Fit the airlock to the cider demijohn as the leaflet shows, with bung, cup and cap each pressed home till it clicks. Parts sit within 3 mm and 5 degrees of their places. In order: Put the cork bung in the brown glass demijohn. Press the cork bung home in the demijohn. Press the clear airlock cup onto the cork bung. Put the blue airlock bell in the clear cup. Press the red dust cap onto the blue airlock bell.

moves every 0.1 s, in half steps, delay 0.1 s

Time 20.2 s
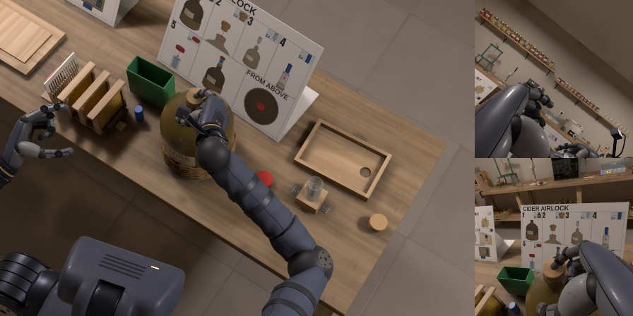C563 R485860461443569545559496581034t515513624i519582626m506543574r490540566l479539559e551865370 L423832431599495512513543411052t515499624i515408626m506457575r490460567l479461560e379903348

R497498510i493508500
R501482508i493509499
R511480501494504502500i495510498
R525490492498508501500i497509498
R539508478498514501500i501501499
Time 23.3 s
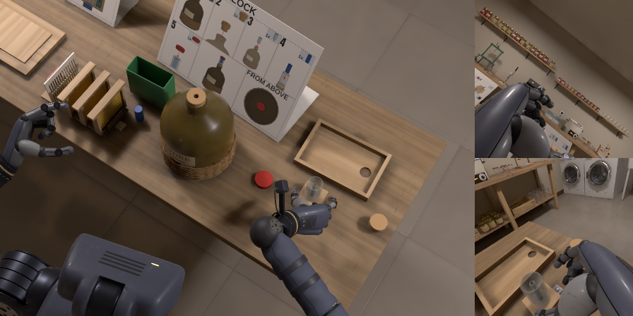C563 R560901425510568572599500486043t515506624i515586625m506543574r490540566l479539559e572884327 L423833432599495512513543410052t515499624i515408626m506457575r490460567l479461560e379903348

R505532540t500504500i500495500
R504524530t501500500i500498500e490500520
R502514518t500505500i500495500m500500499r500500499l500500499
R501506508t500501500i500499500m500500501r500500501l500500501
Rt500503500i500496500m500500501r500500501l500500501
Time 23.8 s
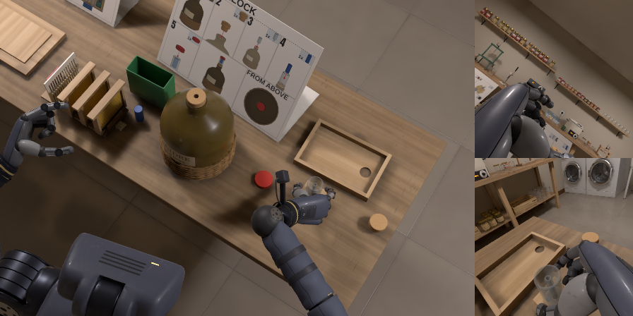C563 R561908434510568572599500486033t515513624i515579625m506543574r490540565l479539559e569885333 L423833432599495512513542410052t515499624i515408626m506457575r490460567l479461560e379903348

Rt500501500i500501500
hold
Rt500503500i500496500 Lt500495500i500504500
Rt500511500i500488500 Lt500488500i500511500
Rt500512500i500488500 Lt500488500i500511500
Rt500511500i500489500 Lt500489500i500511500
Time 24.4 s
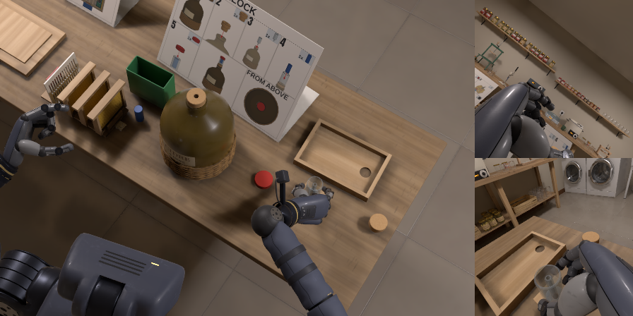C563 R561908434510568572599500486022t515520625i515572626m506543575r490540566l479539560e569885333 L423833432599495512513542410040t515491624i515416626m506457575r490460567l479461560e379903348

Rt500506498i501492498m500500499r500500499l500500499 Lt500496500i500505500m500500499r500500499l500500499
Rt502521493i504476492m500500497r500500497l500500497 Lt501483497i502517497m500500497r500500497l500500498
Rt504536486i506464484l501500497 Lt500498500i500502500m500499500r500500499l501500500
Rt505541484i506462483m500500497r500500497l501501497 Lt500494499i500507499m500500501
R500496500t505541483i506462482m500500497r500500497l501501497 L498500501t499506501i498494501r500500501l500500501
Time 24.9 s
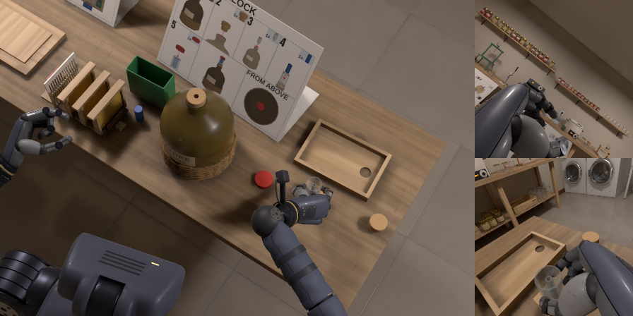C563 R561908434510568572599500486018t515523624i516569625m506543572r490540564l479539557e569885333 L423833432599495512513542410020t516478624i516429625m506456573r490460565l479461559e379903348

R500482500m500500497r500500497 L497500510496496501500r500500501
R500466500m500500497r500500497l500500498 L492498520492488503500
R498454501m500500497r500500497l500500498 L486498532489482504500i500499500
R494448502500496500500 L482498546483476506500
R480446509500486500500m500500497r500501498l500501498e511480515 L481502555479472507500
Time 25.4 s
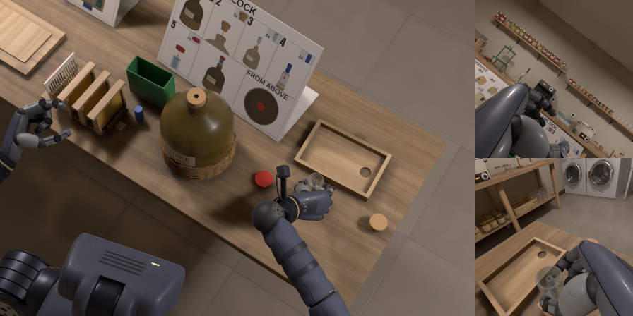C563 R561900434510568573599500487017t515523624i515569625m506543567r490540559l479540553e569884334 L420833438598499522521536409026t515482624i515425625m506457574r490460566l479461560e375901350

R466446518500478500500e513478519 L482504559479470507500
R451442525500472500500e506478525 L485506562481470506500
R440436529500466500500t504539484m500501498r499501499l500501499e501476529 L490510565479470507500
R436432530500464500500e501474534 L495516567479470507500
R434432531500464500500e498474537 L499520566480468509500
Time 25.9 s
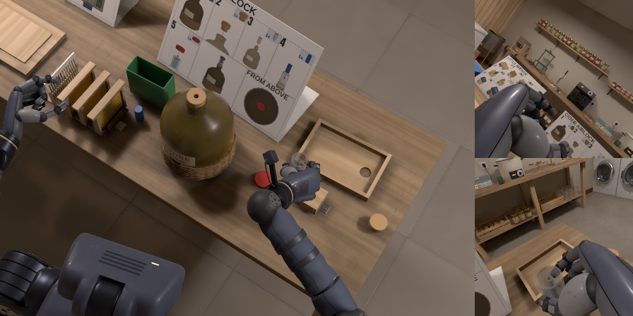C563 R547883440492568573599500512018t515523624i515569625m506544563r490542557l478542551e571878340 L416835456588512547544521413026t515482624i515425625m506457574r490460566l479461560e371898361

R434432531500466500500r500501499e495472542 L509528563480468509500
R435434533501466502500e493470542 L517536557479470507500
R437434532501464502500 L527546550479470507500
R437434532500464500500 L538552542479470507500
R434434531500464500500 L544558531479470507500
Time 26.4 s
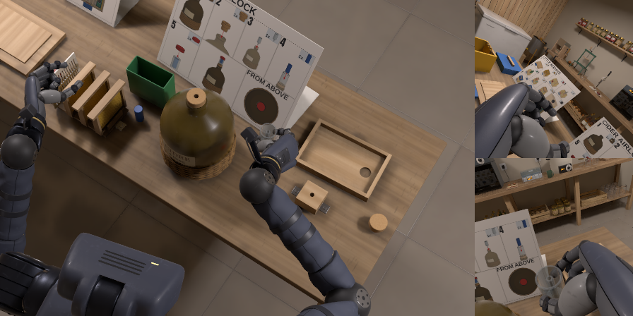C563 R528865449468568566590500544018t515523624i515569625m506544563r490542556l478542551e570870351 L420846473570528566566509425026t515482624i515425625m506457574r490460566l479461560e383899376

R433434533500464500500 L547564520480470509500
R433432533500466500500e482456546 L549566509480470509500
R435434533501466502500e481454544 L551570502479470507500e574512500
R439438531501466502500e477458539 L551574495479470507500e546506499
R446444529500470500500e476462536 L549574490480470509500e521498506
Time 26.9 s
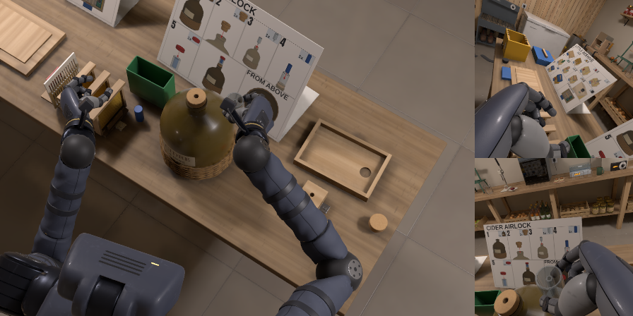C563 R509847457448568551570501571018t515523624i515569625m506544563r490542556l478542551e564859364 L433865477547547575584501446026t515482624i515425625m506457574r490460566l479461560e404903379

R459456522502478499500e480470528 L543574483482472508500e513498506
R471472514502486499500e487482517 L535572480483474506500e506498511
R487488505 L524558483487480505500e506498506
R498496501501498502500 L513538489491488503500e513500500
L506518494
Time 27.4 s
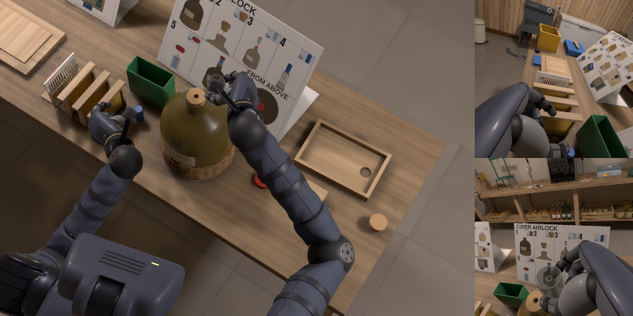C563 R500838462441568543559500581018t515523624i515569625m506545563r490542556l478542551e560852371 L442884473526560576594500467026t515482624i515425625m506457574r490460566l479461560e408903381

L501504497
L500500500498500501500
hold
R500500500
R498500501
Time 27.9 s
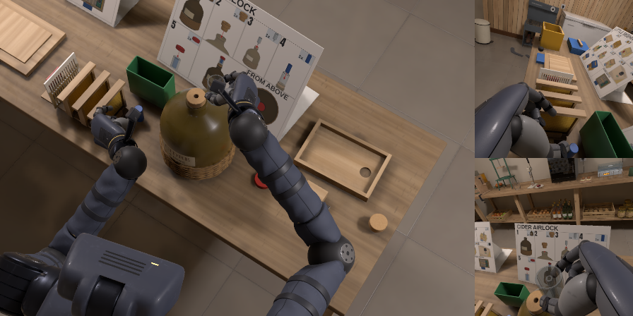C563 R501838461440568543559500581018t515523624i515569625m506544563r490542556l478542551e560852371 L442885472525562575595500468026t515482624i515425625m506457574r490460566l479461560e409903380

R486500509499500498500
R471502520
R454504533499500498500
R448506539
R461514528499500498500
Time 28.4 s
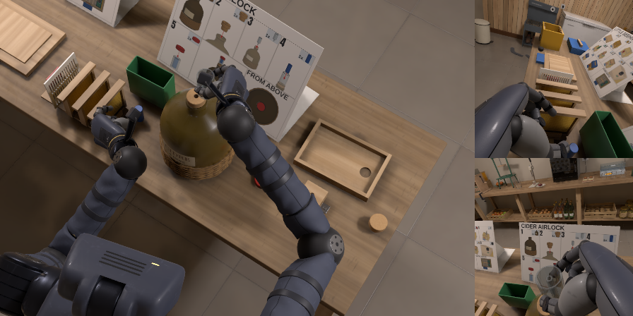C563 R493839467441569542558500581018t515523624i515569625m506544563r490542556l478542551e554851375 L442885472525562575595500468026t515482624i515425625m506457574r490460566l479461560e409903380

R481520513
R495522504
R498520501
R500512500
hold
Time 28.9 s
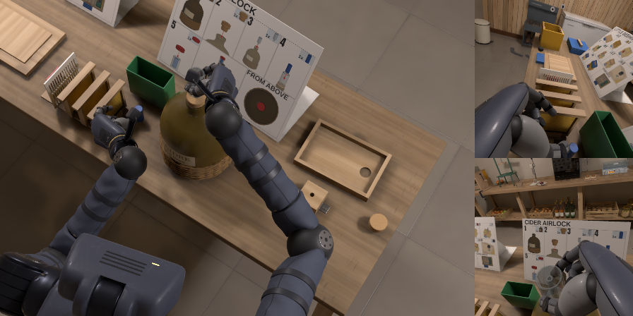C563 R489844470442569542558500581019t515523624i514569625m506544563r490542556l478542551e549852377 L442885472525562575595500468026t515482624i515425625m506457574r490460566l479461560e409903380

hold
hold
R500512500
R500522500
R500526500e506510494
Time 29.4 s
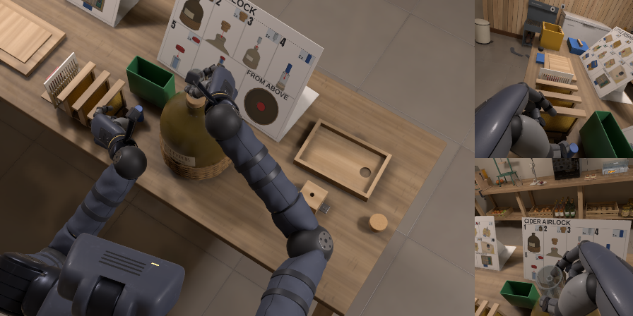C563 R489846470442569542558500581019t515523624i514570625m506544563r490542556l478542551e549853376 L442885472525562575595500468026t515482624i515425625m506457574r490460566l479461560e409903380

R500524500
R502524499
R500522500
R500530500
R500534500
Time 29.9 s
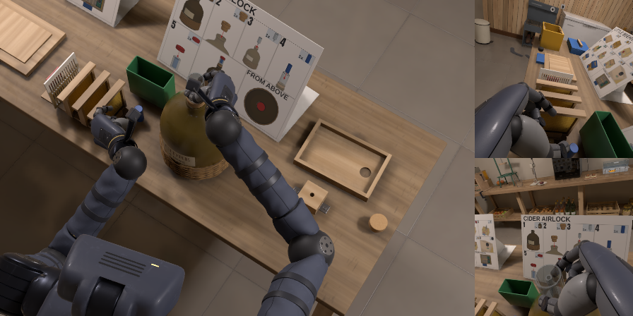C563 R489850470441568543558498581019t517523624i515570625m506544563r490542556l478542551e550856375 L442885472525561575595500468026t515482624i515425625m506457574r490460566l479461560e409903380

R499534503
R499528503
R499520503
R500512500
R500508500
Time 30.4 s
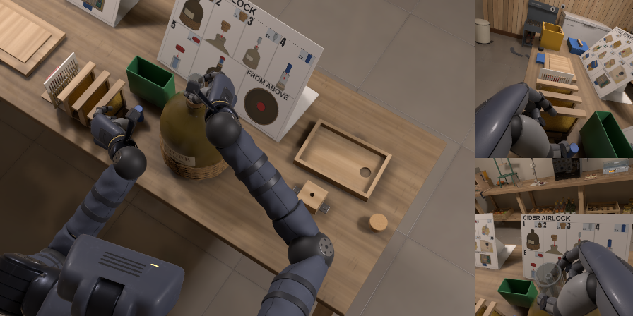C563 R489852470441568543558498581018t519524624i515570625m506544563r490542556l478542551e550857374 L442885472525562575595500468026t515482624i515425625m506457574r490460566l479461560e409903380

R500506500
R500506500 L500500500
hold
Rt502539483m500501500
hold
Rt502536486i507463485r500501499
R502504499t500529491i505470490m500500499l500500499
R502502499t499521495i504478494
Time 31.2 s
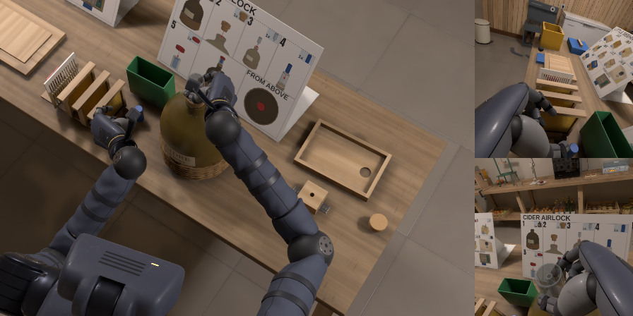C563 R489851470442569543558499581019t519524624i514570625m506545563r490543556l478542551e550856375 L442885472525562575595500468026t515482624i515425625m506457574r490460566l479461560e409903380

R500502500t499514497i503485496
Rt499510498i502489498
Rt499508498i501491498
R500500500t498506499i500493499m500500501r500500501l501500501
R500498500t498505499i500494499m500499502r500499502l501500502
R500496500t499504499i501495499m500499503r500499503l501499502
R500496500i501496499m500499504r500499503l500499503
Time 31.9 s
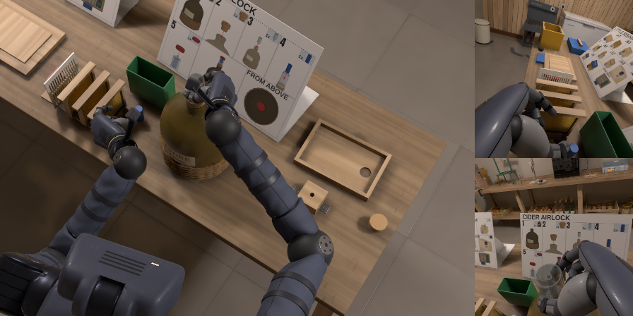C563 R489851470442569542559500581021t518521624i514571625m506545563r490543556l478542551e550856375 L442885472525562575595500468026t515482624i515425625m506457574r490460566l479461560e409903380

R499494498t500504500m500500504
R499494498t499503500i500497500m500500503r500499502l500499502
Rm500500502r500499502l501499502
Rm500500502r500499502
Rr500500502
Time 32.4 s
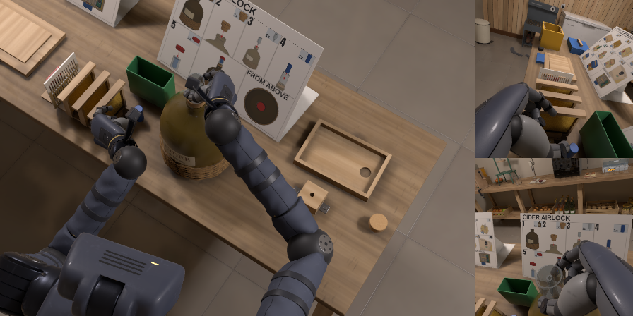C563 R489850470442569542559500581021t516521625i514571626m506544568r490541561l479540555e550856375 L442885472525562575595500468026t515482624i515425625m506457574r490460566l479461560e409903380

R503496497t500502500i500497500m500500501r500500501 L501502502t500496500i500504500
R515492489t500501500i500499500m500500499r500500499 L503514509t501490499i501509499m500500499r500500499l500500499
R527488480t500499500i500501500 L506528517t500497500i500503500m500499500r499500500l501500500e489496504
R536488475t500498500i500502500 L510538522t501489498i501511498m500500499r500500499l500500499e487496506
R539492472500502500500t500496500i500504500 L511542526t500502501i500498501m500500501r500500501l500500501e496498506
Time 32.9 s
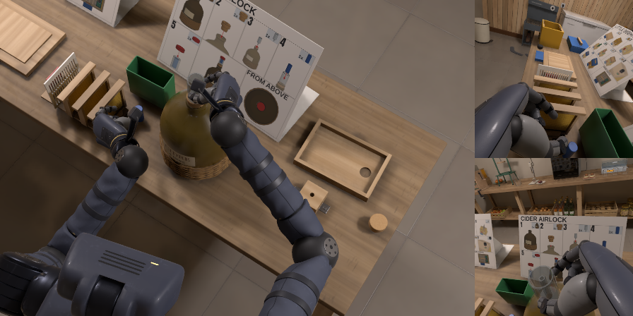C563 R493848467442569543559499581022t517520625i514572626m506544568r490541561l479540556e552856374 L443890475525562575595500468017t515476624i516431625m506456574r490460566l479461559e408903381

R535512473498506501500t499489500i500511500m500500502r500500502l500500502 L510546528i499496501e492496509
R534536476498508501500t499482499i500518499m500500505r500499503 L507542527i499494501e492494509
R539560472500512500500i500516499r500499503 L506538525e502496506
R545576466500518500500t500491500m500500503r500500502l500500502 L508536523l500500499e506498504
R548584462500522500500t500497500i501503500m500500502r500500502 L510534522
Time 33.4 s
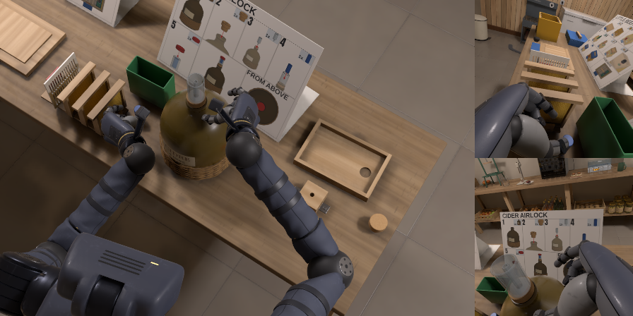C563 R504857460445569547565500576050t515502624i514592625m506544573r490540564l479540558e561862366 L446902483525562575595500468020t515477625i515429626m506457575r490460567l478461560e407902383

R547586465500522500500e524548445 L507532521
R545588466500524500500e519544445 L506532519
R543590466500526500500 L506530519
R543590466500528500500 L506528517
R543590466500528500500 L505526515
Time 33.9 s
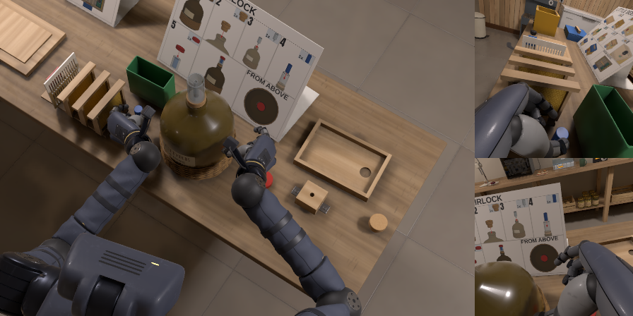C563 R517882450458569559581500558053t515501624i515593625m506544574r490540566l479540559e566876350 L448910488525562575595500468020t515478625i515429626m506457575r490460567l478461559e410901384

R542590469500530500500e497538453 L505522515
R543590471498532501500 L504520511
R540588474497532499500 L502512506
R534582476499530498500
R523560482500524500500e483522480
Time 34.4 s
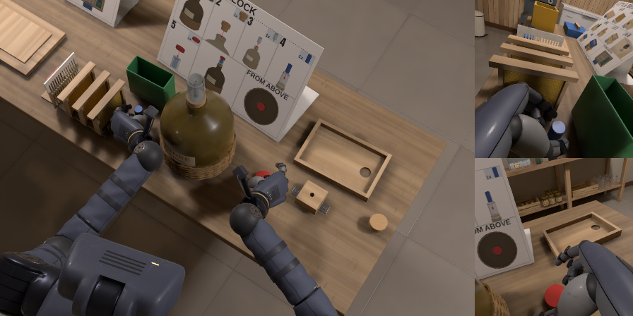C563 R530907442476570568595500533053t515501624i515593625m506544574r490540566l479540559e563887337 L449915491525562575595500468020t515478625i515429626m506457575r490460567l478461559e412900385

R515540489500516500500e490512491
R509520495
R502506499500502500500
hold
hold
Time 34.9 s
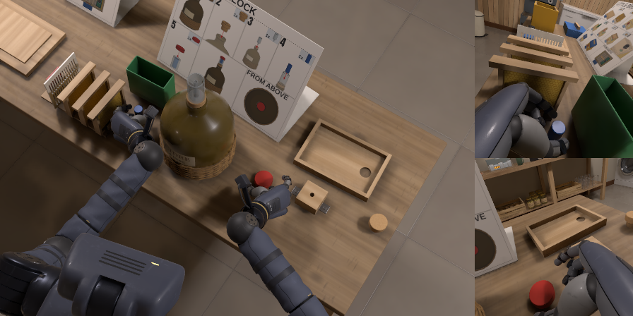C563 R533914440483569570597500523053t515501624i515593625m506544574r490540566l479540559e561891334 L449915491525562575595500468020t515478625i515429626m506457575r490460567l478461559e412901385

Lt500494500i500505500
Lt500490500i501510500
Lt500494499i500506499m500500499r500500499
Lt500497500i500504500m500500499
Lt500496499i500504499
Lt500491498i501510498m500500498r500500498l501500499
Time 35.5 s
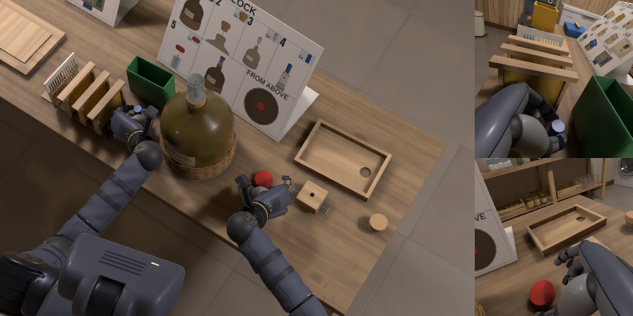C563 R533914440483569570597500523053t515501624i515593625m506544574r490540566l479540559e560891334 L449915491525562575595500468010t515471625i515435626m506457574r490460566l478461559e412901385

Lt501485496i502514496m500500497r500500497l501499497
Lt501485495i502515495m500500497r500500497
L500496500t501484495m500500497r500500497l501500497
L500482500500502500500i502515495m500500497r500500497l500500498
L502464499500506500500t502485496m500500497r500500497l500500498
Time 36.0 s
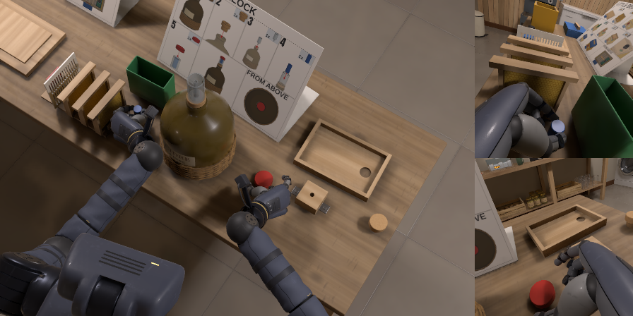C563 R533914440483569570597500523053t515501624i515593625m506544574r490540566l479540559e561891334 L449915491525562575595500468007t515469624i515437625m506456570r490460562l479460556e412900385

L506442492500514500500m500500497r500500497l500500498e477496508
L510422486500526500500e465494508
L514412480500532500500m500500497r500499498l500499498e461492511
L518408477500534500500e463488517
L519404476500536500500e467482522
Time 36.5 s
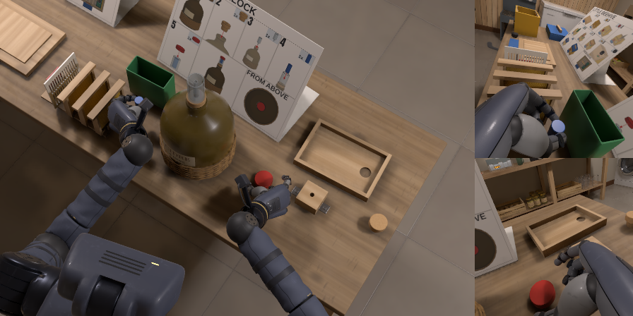C563 R533914440483569570597500523053t515501624i515593625m506544574r490540566l479540559e561891334 L451898488538562569588500452007t515469624i515438625m506456566r490460558l479460553e405899388

L522404478500536500500m500499498r499499499l500499499e474478528
L522406478500536500500e479474532
L522406478500534500500e483470537
L524406477500534500500r500499499e489466542
L526408476499536498500e494464544
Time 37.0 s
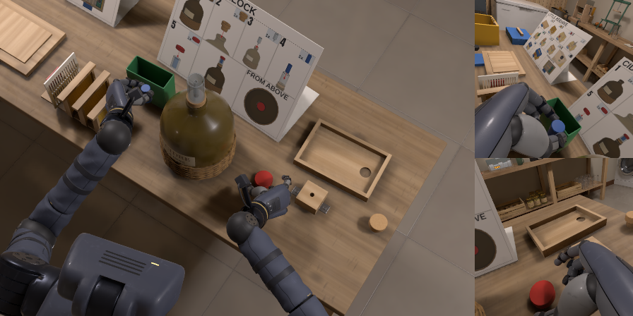C563 R533914440483569570597500523053t515501624i515593625m506544574r490540566l479540559e561891334 L458871481558562553567501426008t515469624i515438625m507455563r490459557l478458551e399893396

L528408478499536498500e501460546
L528408478500536500500e508454548
L530406477500536500500e513450551
L532410476500534500500
L531416479500532500500
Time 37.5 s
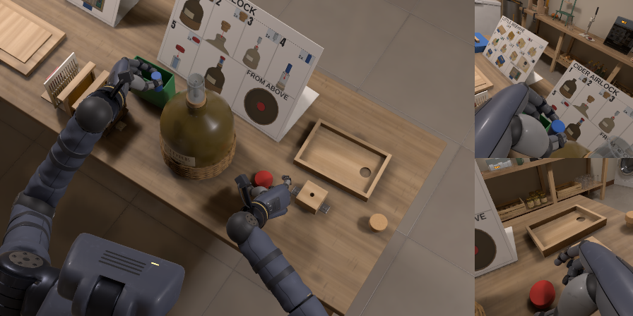C563 R533914440483569570597500523053t515501624i515593625m506544574r490540566l479540559e561891334 L467846474573562530538500408008t515469624i515438625m507455563r490458556l478458551e400881409

L529424480500530500500
L522442484500524500500
L513462489500516500500
L507482496
hold
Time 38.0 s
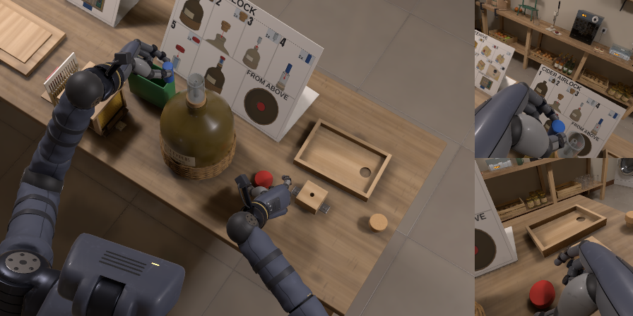C563 R533914440483569570597500523053t515501624i515593625m506544574r490540566l479540559e561891334 L474828468578562512515500401008t515469624i515438625m507455563r490458556l478458551e405869418

L500500500499500498500
hold
L502500499
L515500501
L533502504
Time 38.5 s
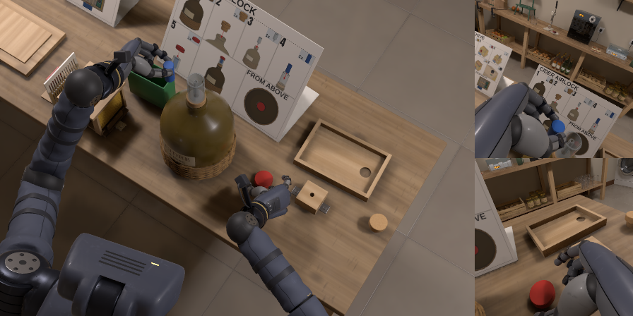C563 R533914440483569570597500523053t515501624i515593625m506544574r490540566l479540559e561891334 L474827468578561511514500401008t515469624i515438625m507455563r490458556l478458551e406869418

L553504507
R502500499 L562508509
L547516507
L525520504
L509524501
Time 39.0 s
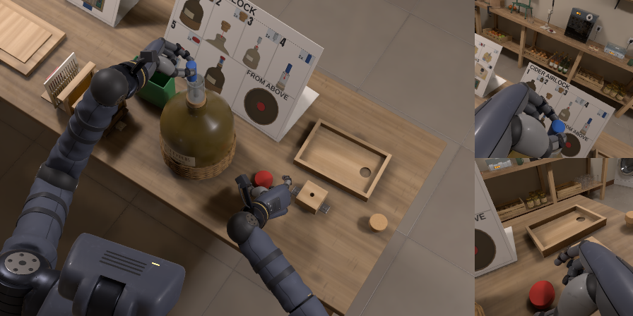C563 R533914440483569570597500523053t515501624i515593625m506544574r490540566l479540559e561891334 L487829470578562511514500401008t515469624i515438625m507455563r490458556l478458551e414868419

L502526499
L499528498
L499530498t500485495r500499499
L500530500
L498526501
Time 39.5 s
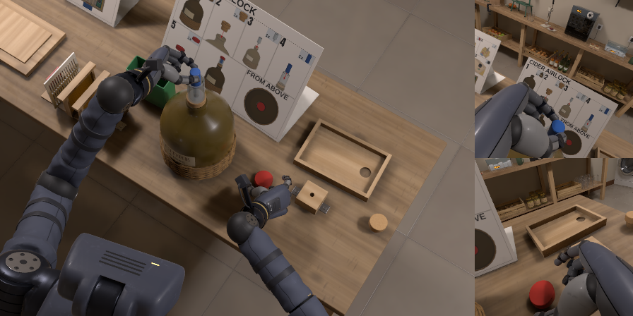C563 R533914440483569570597500523053t515501624i515593625m506544574r490540566l479540559e561891334 L488837470578561511514500401008t515469624i515438625m507455563r490458556l478458551e413874416

L498514501
hold
hold
Lt502489497i502511497
Lt501496499i501504499
Lt500501500i500499500
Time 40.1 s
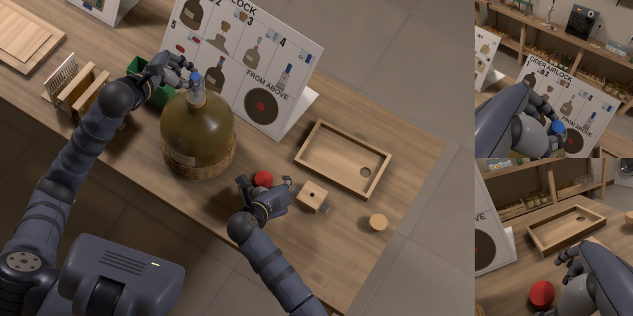C563 R533914440483569570597500523053t515501624i515593625m506544574r490540566l479540559e561891334 L488840470578561511514500401008t514469624i515437625m507455563r490457556l478458551e411876414

Lt500502500i500498500
Lt500503500i500497500
Lt500504500i500496500
Lt500504500i499496500m500501505r500502504l501502502
Lt501503500m500502507r500501504l501503503
